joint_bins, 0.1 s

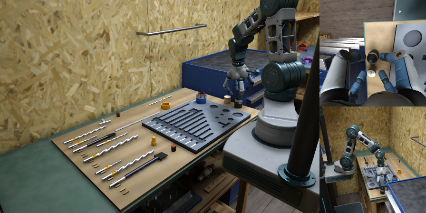R joints 67 -44 9 128 14 37 -77, 393 -338 104, 0 -21 -98, 71 69 -15, 56, tips 0 -38 157, 38 0 157, 0 38 157, -37 0 157. Torso joints 579. Base. Camera -178 757 567, 67 -62 -42, -69 -73 -3

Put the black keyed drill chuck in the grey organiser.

129 130 136 128 125 121 128 89 128 128 128 128 128 128 128 128 128 128 128 128 128 128 128 128
